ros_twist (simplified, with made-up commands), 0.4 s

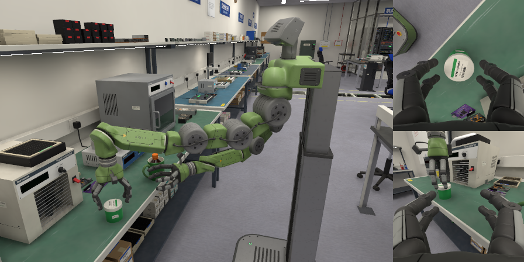R 528 346 902, 71 70 -3, 70 -71 0, 84, tips 18 -50 146, 18 50 147, -18 50 146, -18 -50 147. L 612 526 896, 0 0 -100, 70 71 0, 78, tips 18 47 147, 18 -47 147, -18 -47 147, -18 47 147. Camera 70 1233 1451, 28 -90 -33, -96 -29 -1

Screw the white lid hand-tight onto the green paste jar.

right_twist: {linear: {x: 0.000, y: 0.000, z: 0.000}, angular: {x: 0.00, y: 0.00, z: 0.00}}
right_gripper: {position: 0.084}
right_thumb: {thumb_x: 0.000, thumb_y: 0.000, thumb_z: 0.000}
right_index: {index_x: 0.000, index_y: 0.000, index_z: 0.000}
right_middle: {middle_x: 0.000, middle_y: 0.000, middle_z: 0.000}
right_ring: {ring_x: 0.000, ring_y: 0.000, ring_z: 0.000}
left_twist: {linear: {x: -0.002, y: 0.000, z: 0.184}, angular: {x: 0.00, y: 0.00, z: 0.00}}
left_gripper: {position: 0.084}
left_thumb: {thumb_x: 0.000, thumb_y: 0.000, thumb_z: 0.000}
left_index: {index_x: 0.000, index_y: 0.000, index_z: 0.000}
left_middle: {middle_x: 0.000, middle_y: 0.000, middle_z: 0.000}
left_ring: {ring_x: 0.000, ring_y: 0.000, ring_z: 0.000}
